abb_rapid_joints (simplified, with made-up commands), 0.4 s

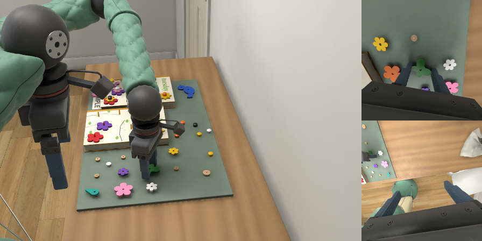R joints 148 79 -111 120 -61 115 -134, 494 -474 342, 0 0 -100, 0 -100 0, 110. L joints 104 13 -103 103 101 -78 61, 659 -160 28, 0 0 -100, -45 -89 0, 49. Torso joints 446. Camera 595 -1037 775, 14 82 -56, 98 -18 -1
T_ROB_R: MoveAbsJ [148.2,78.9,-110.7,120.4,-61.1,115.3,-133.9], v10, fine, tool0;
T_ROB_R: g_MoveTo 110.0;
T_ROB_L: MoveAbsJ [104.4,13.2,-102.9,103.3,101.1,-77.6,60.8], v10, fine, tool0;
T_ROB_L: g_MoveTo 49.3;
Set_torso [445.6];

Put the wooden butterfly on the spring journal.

T_ROB_R: MoveAbsJ [148.1,78.9,-110.7,120.5,-61.1,115.2,-133.9], v10, fine, tool0;
T_ROB_L: MoveAbsJ [106.8,16.0,-102.0,105.0,103.4,-79.0,66.1], v150, fine, tool0;
T_ROB_L: g_MoveTo 37.5;
Set_torso [446.7];
